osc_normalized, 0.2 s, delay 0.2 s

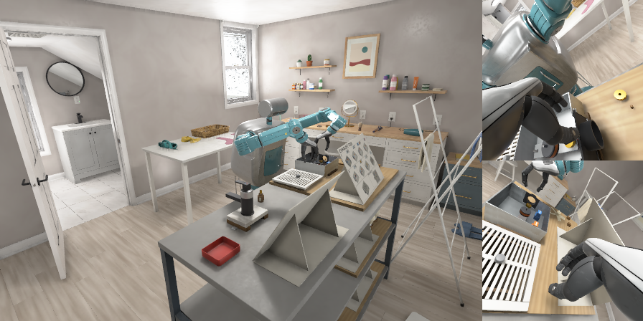R 551 -210 193, 0 0 -100, 40 92 0, 27, tips 15 26 125, 21 68 126, 5 68 126. L 416 207 135, 1 0 -100, 94 33 1, 45, tips 16 -17 124, 21 -77 126, 4 -77 125. Base. Camera 1250 -1462 665, -66 68 -32, 73 69 -4

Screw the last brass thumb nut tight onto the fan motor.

[0.000, 0.000, 0.000, 0.000, 0.000, 0.000, 0.43, 0.000, 0.000, 0.000, 0.000, 0.000, 0.000, 0.000, 0.000, 0.000, -0.069, 0.136, -0.017, -0.012, -0.005, 0.421, 0.06, 0.000, 0.000, 0.000, 0.000, 0.000, 0.000, 0.000, 0.000, 0.000, 0.000, 0.000, 0.000]
